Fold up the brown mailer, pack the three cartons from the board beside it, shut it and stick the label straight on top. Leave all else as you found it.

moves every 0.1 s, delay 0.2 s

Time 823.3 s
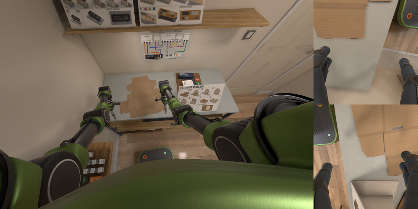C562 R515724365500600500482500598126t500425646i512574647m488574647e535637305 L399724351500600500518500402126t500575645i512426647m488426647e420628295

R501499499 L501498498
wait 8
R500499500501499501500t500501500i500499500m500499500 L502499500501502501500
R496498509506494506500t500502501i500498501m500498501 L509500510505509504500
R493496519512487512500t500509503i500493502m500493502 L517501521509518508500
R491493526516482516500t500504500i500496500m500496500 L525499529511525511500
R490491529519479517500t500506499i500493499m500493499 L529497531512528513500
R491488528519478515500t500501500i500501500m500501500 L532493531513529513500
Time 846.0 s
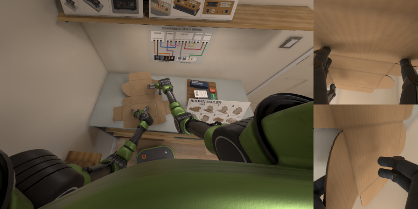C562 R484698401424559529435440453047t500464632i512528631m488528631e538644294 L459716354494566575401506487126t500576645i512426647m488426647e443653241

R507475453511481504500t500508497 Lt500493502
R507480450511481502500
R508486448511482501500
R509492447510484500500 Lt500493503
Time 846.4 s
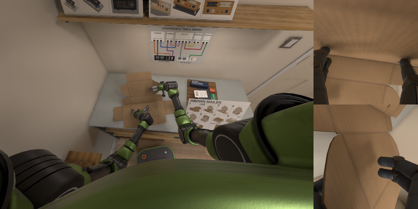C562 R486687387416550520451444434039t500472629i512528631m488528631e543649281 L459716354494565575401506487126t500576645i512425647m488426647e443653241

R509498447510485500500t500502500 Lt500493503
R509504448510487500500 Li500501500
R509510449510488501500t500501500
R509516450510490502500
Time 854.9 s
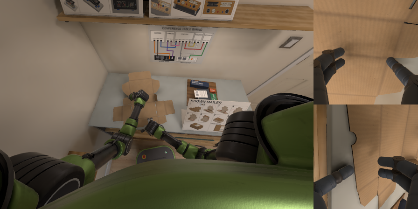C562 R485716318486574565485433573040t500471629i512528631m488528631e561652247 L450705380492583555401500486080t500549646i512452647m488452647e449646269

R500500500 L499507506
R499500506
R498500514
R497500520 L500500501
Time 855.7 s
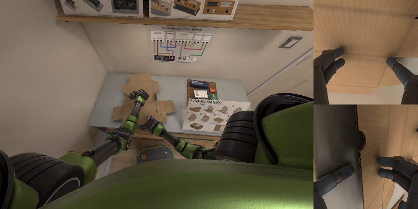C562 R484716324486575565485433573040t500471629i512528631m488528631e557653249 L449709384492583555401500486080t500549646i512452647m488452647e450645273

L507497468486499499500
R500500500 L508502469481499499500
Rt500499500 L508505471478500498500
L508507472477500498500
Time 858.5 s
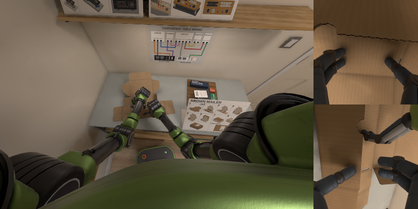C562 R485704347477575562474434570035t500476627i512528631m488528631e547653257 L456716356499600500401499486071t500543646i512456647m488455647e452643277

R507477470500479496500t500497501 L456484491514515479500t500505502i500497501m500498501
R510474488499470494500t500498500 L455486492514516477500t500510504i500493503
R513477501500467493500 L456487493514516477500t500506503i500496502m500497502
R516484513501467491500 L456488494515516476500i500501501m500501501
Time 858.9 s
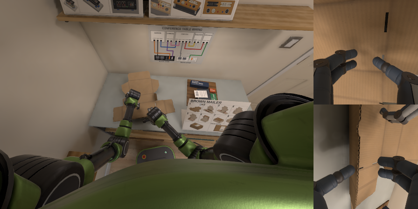C562 R487698332474575561466434567039t500472630i512528631m488528631e556653248 L444710354521597511402520503036t500526644i512473645m488473645e442650260

R518492522502467489500 L457488494515515476500
R520498528503467488500 L457489498514517477500
R521501531503467488500 L459491503513519479500
R522501534502468488500 L462494512512521481500
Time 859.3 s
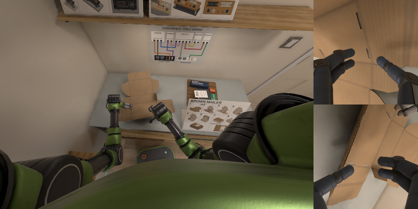C562 R492693336460578549437438547040t500471629i512528631m488528631e553653249 L430706352550585518414545525040t500529645i512472647m488472646e436651253

R522501536500472490500 L465496519511523482500
R518501532495487496500 L467497524510525483500
R513501525489505504500 L470497525510524485500
R508501518485519509500 L479497517508517490500
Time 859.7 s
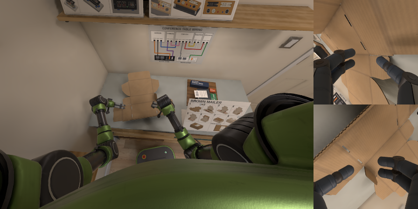C562 R498694346455582536419446523040t500471629i512528631m488528631e549653255 L420704355569571515432556547040t500529645i512472647m488472646e429649260

R505500513484526511500 L489498508505509495500
R504500510485528513500
R504500509487528515500 L500498499
R503500510489529516500
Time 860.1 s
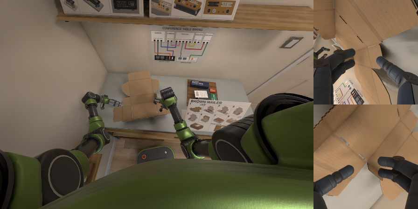C562 R502694353453583530430445544040t500471629i512528631m488528631e546652265 L412704361581559504453560565040t500529645i512472647m488472646e418641273

R503501510488529516500
R503501510487529516500
R503500510486529516500
R502500510484529515500
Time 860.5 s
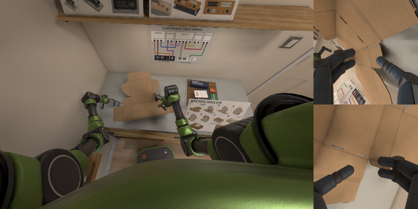C562 R502694356450579534455442568040t500471629i512528631m488528631e546652267 L412703361581559504453559566040t500529645i512472647m488472646e418641274

R502500510482529514500
R503500510480528514500
R503500510479527513500
R503499511479526512500
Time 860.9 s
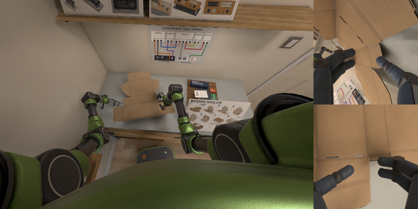C562 R503695361449577538496454589040t500471629i512528631m488528631e547652271 L412703361581559504453559566040t500529645i512472647m488472646e418641274

R503499510478525512500
R502499510478525512500
R502500509480523512500
R502500506487517508500
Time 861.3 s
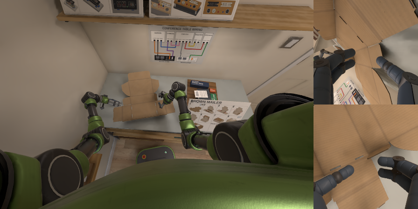C562 R504695364448579534529478593040t500471629i512528631m488528631e547650276 L412703361581559504453559566040t500529645i512472647m488472646e418641274

R502499503493509505500
hold
hold
hold
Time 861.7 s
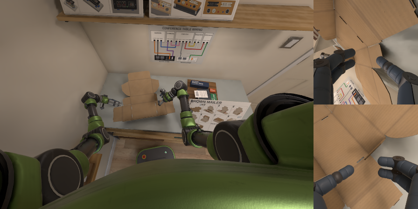C562 R504695366447579532546495589040t500471629i512528631m488528631e548650278 L412703361581559504453559566040t500529645i512472647m488472646e418641274

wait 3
L501499499
R500500499
hold
hold
Rt500498502i500502502m500502502
Rt500487511i500511510m500511510
Rt500471516i500528516m500528516
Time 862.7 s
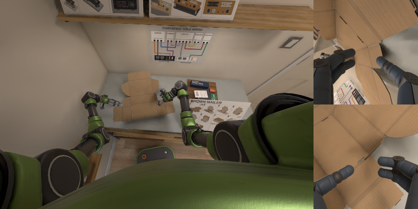C562 R504695366447579531547496588041t500471630i512528631m488529631e548650278 L412703361581559504453559566040t500529645i512472647m488472646e418642274

Rt500462513i500534513m500534513
Rt500469505i500529506m500529506
hold
Rt500492499i500510499m500510499
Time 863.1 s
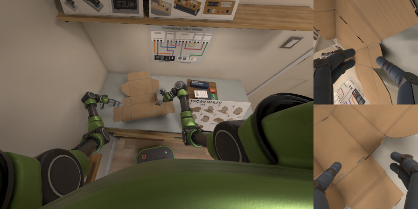C562 R504695366447579531547496588114t500433646i512564647m488564647e548650278 L412703361581559504453559566040t500529645i512472647m488472646e418642274

hold
hold
R491517506t500501500i500500501m500499500
R481534513501498500500t500501500i500500501m500499500
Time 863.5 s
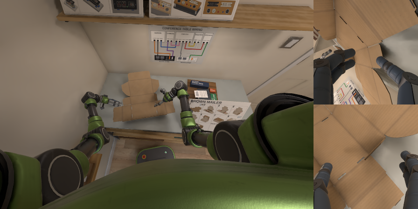C562 R504695366447579531547496588126t500425645i512573646m488574646e548650278 L412703361581559504453559566040t500529645i512472647m488472646e418642274

R475546516501497499500i500499500
R475546516502497499500
R482538510503498498500
R489529504504499498500 L501499499
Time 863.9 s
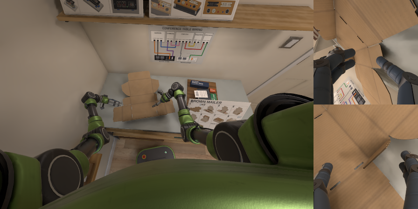C562 R498706371446579531545496589126t500426645i512573647m488573646e546649283 L412703361580559504453559566040t500529645i512472647m488472646e418642274

R494522500505500497500
R497518498506500497500
R498512498
Rt500503501i500499500m500499500
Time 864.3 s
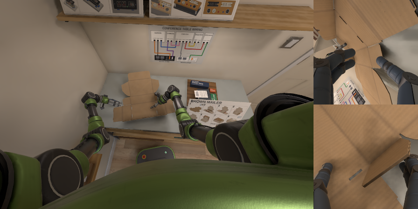C562 R494715373448578534543490590126t500424645i512573646m488573646e544647288 L412703361580559504453559566040t500529645i512472647m488472646e418642274

R496512498502496497500
R494511499503491496500
R491510499504488495500t500504501i500499500m500499500
R491510499505487495500
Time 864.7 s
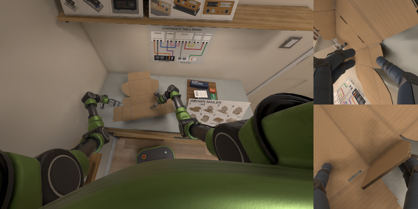C562 R493716374446578531539492592126t500425644i512572647m488572647e543645292 L412703361580559504453559566040t500529645i512472647m488472646e418641275

R491510498505487495500t500505502
R492510498506487495500t500505502
R493510498506489496500t500505503
R494510497506491496500t500507502m500497500
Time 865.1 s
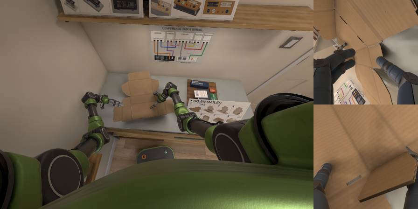C562 R490715375443579523527491596126t500425644i512571646m488571647e542643297 L412703361580559504453559566040t500529645i512472647m488472646e418641275

R497510496507493497500t500511504i500493502m500494502
R499510494508496498500t500520505i500487504m500488503
R500509493509497499500t500529506i500479505m500482504
R500510492510498499500t500531506i500478505m500483503
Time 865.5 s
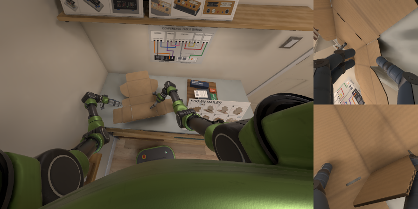C562 R489715374442579519519491598126t500426644i512571646m488567648e540640301 L412703361580559504453559566040t500529645i512472647m488472646e418641275

R500510493510499499500t500531505i500478504m500487502
R500511494510499499500t500529503i500481502m500492500
R500512496511500499500t500528502i500485501m500495499
R500512496511500499500t500527501i500489500m500495499
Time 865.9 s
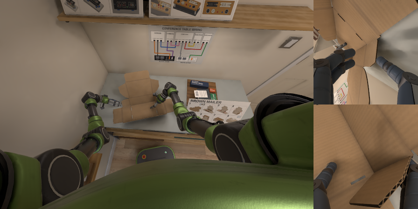C562 R488715372439577521519489598100t500435647i512556650m488548651e541642299 L412703362580559504453559566040t500529645i512472647m488472646e418641275

R501512497511501499500t500528500i500489499m500495498
R501512497512501499500t500528500i500488499m500494498
R501512497512502499500t500529498i500487498m500493497
R501512497512502499500t500527497i500487498m500492497
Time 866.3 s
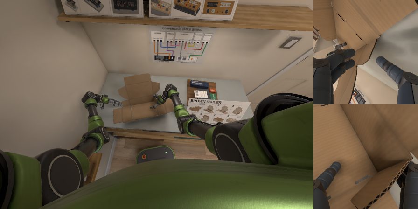C562 R489714370437574523520487597084t500443646i512547649m488541649e542644295 L412703362581559504453559566040t500529645i512472647m488472646e418641276

R501512497512502499500t500522498i500490498m500495498
R501511496511502499500t500515499m500495499
R502509494510503499500t500503501i500500499m500500499
R502509493510503499500t500497502i500502500m500501500
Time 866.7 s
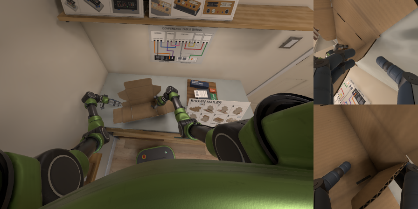C562 R489715369436571530522479595054t500465643i512536646m488537647e543647288 L412703362581559504453559566040t500529645i512472647m488472646e418641275

R502509493509503500500t500487503i500510501m500508500
R502509493509503500500t500491503i500504501m500501500
R502509492509503500500t500485502i500505500m500503499
R501510490508503499500t500484502i500502500m500501500
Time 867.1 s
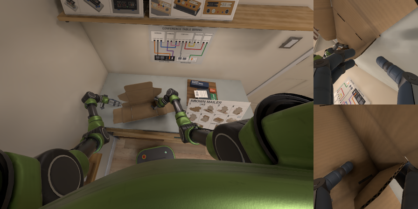C562 R489714368436567537525473593058t500467644i512541647m488542647e544649283 L412703362581559504453559566040t500529645i512472647m488472646e418641275

Rt500481502
R501511492504502498500t500478502
Rt500475502i500499500
Rt500473501
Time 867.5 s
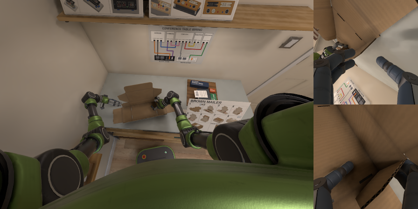C562 R489714367436564543528467590060t500468644i512545647m488545647e545650277 L412703361581559504453559566040t500529645i512472647m488472646e418641275

Rt500471500m500498499
Rt500469499i500498499
Rt500467499
Rt500465498i500498500m500498500
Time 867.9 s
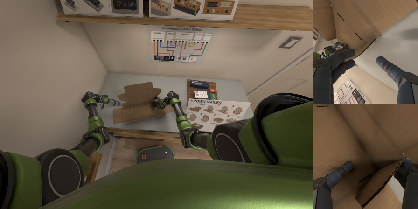C562 R489714367436563544529466590061t500466645i512545647m488544646e545651276 L412703361580559504453559566040t500529645i512472647m488472646e418641275

Rt500464497i500498500
Rt500462496
Rt500463496i500498500
Rt500463496m500500501
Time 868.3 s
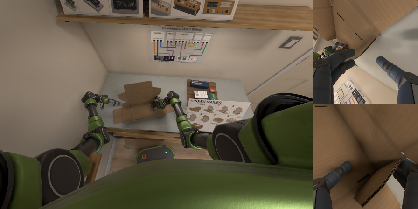C562 R489713367436563545529466589064t500462645i512544646m488543646e545651276 L412703361580559504453559566040t500529645i512472647m488472646e418641275

R499514491m500501500
Ri500498500 L502500499500499500500
Rt500464495 L511500496500496500500
Rt500464495 L522500491500493500500
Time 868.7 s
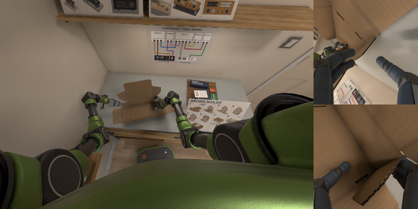C562 R489713367436563545529466589066t500460645i512543646m488543647e545651276 L412703361580559504453559566040t500529645i512472647m488472646e418642274

Rt500463495 L530500484
L532499477499495500500
L531498473498492500500
L530497472496487501500
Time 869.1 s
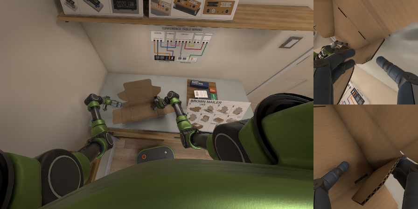C562 R489713367436563545529466589067t500459645i512543646m488543646e545651276 L419703358580560509449559563040t500529645i512472647m488472646e422645268

L529497476494482501500
L529497481493479502500
Ri500500501 L530498487493477502500
L531499492493477502500
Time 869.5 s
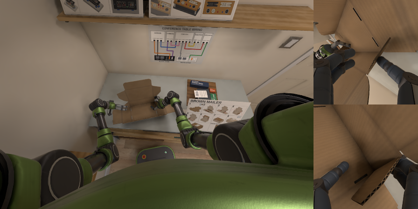C562 R489713368436563545529466589067t500459645i512542646m488543646e545651277 L430702349576562520437561548040t500530645i512472647m488472646e433652251

L532499498492477502500
L533499504493478502500
Ri500500499 L534499512494481502500
L534500519495486501500
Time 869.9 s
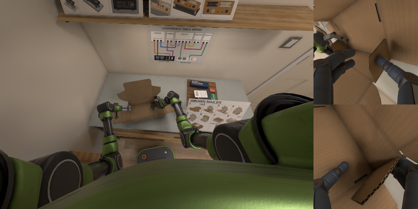C562 R489713368436563545529466589068t500458645i512543647m488543646e545651277 L440702348567567533426562525040t500530645i512472647m488472646e438653242

L531501527497491500500
L525501530t500499500
L516500523
L505500509t500499500
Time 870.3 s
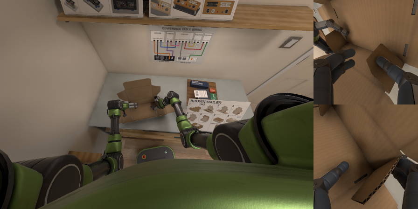C562 R489713368436563545529466589068t500458645i512544646m488543646e545651277 L449702355561569539423562512040t500530645i512472647m488472646e439653245

L491499487
Ri500498500 L477499471501502500500
L464499465502507499500
L456499466503510498500
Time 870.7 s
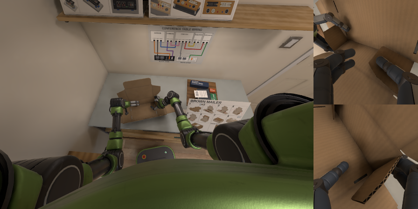C562 R489713367436563544529466590069t500458645i512544646m488543646e545650276 L450702356561569539423562512039t500528645i512472647m488472646e439652248

L454500463499507496500
Ri500498500 L456502455495502496500t500501500
L459502449491496495500
Ri500498500 L463502444489493495500
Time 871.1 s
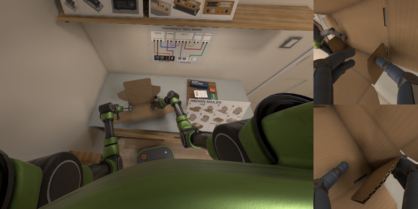C562 R489713368436563544529466590069t500458645i512544646m488543646e545650277 L435702343566567534426565518039t500529645i512472647m488472646e439653239

L468503442488492495500
L477506440489493495500
L496510440
Ri500498500 L514512447496498498500
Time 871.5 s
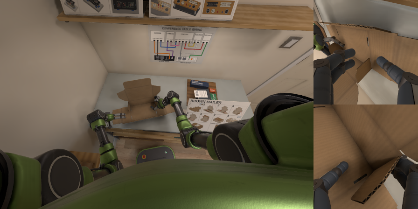C562 R489713368436563544529466590069t500458645i512543647m488543646e545650277 L425703326567567532429570505040t500529645i512472647m488472646e441653234

L527506472
L530498500
L524490523
Rt500466494 L516487534
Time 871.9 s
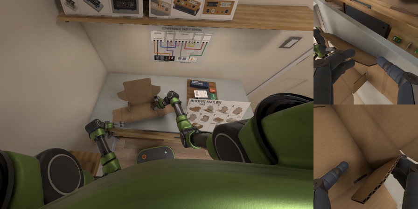C562 R489713368436563544529466590069t500457645i512543647m488543646e545651277 L429706312568567530430572500040t500529645i512472647m488472646e449652223

L510486538
L511486538
L517487535t500499500
Rt500467495 L524489530
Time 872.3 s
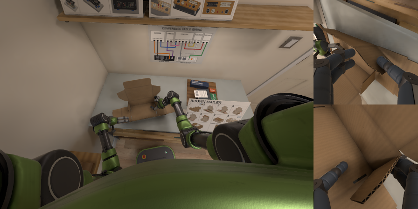C562 R489713368436563544529466590069t500457645i512543647m488543646e545651277 L435701324568567530430571500041t500530646i512472647m488472646e444653228

L531493522t500498500
L537496514
Ri500499500 L539500505t500498500
Rt500468495 L540504495
